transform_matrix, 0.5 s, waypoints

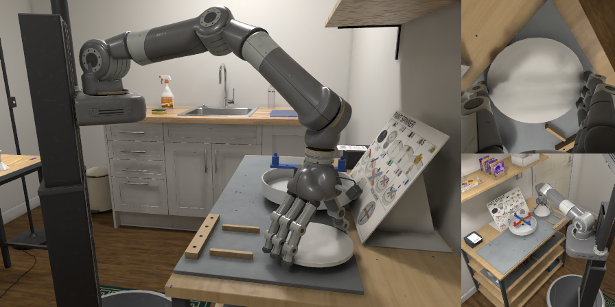R 432 -606 40, -8 -2 -100, -97 -21 8, 152, tips 0 -102 170, 30 93 176, 0 98 174, -30 93 177. Base. Camera 33 -1181 416, 34 91 -25, 93 -36 -2
matrix: 0.208 -0.975 -0.079 0.432 -0.978 -0.207 -0.020 -0.606 0.003 0.082 -0.997 0.040; gripper: 0.152; thumb: 0.000 -0.102 0.170; index: 0.030 0.093 0.176; middle: 0.000 0.098 0.174; ring: -0.030 0.093 0.177
base: 0.000 0.000 0.000

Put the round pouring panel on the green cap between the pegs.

matrix: 0.208 -0.975 -0.077 0.432 -0.978 -0.207 -0.020 -0.606 0.003 0.079 -0.997 0.069; thumb: 0.000 -0.082 0.179; index: 0.030 0.083 0.180; middle: 0.000 0.084 0.180; ring: -0.030 0.079 0.182
